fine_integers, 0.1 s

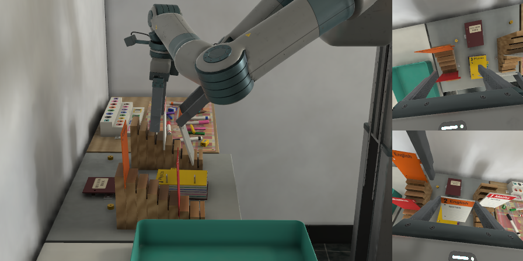R 498 -22 229, 70 -2 -72, -2 -100 1, 104. L 560 131 270, 9 0 -100, -3 -100 0, 128. Base. Camera 477 1567 760, -1 -94 -34, -100 1 1
49763,-2179,22901,28988,-268,11770,10390,56035,13082,26991,31361,-501,1379,12778,0,0,0

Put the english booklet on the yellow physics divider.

51607,1109,21872,30169,-303,8548,9590,56904,17198,29743,31157,-499,3820,12779,-2,-1,0
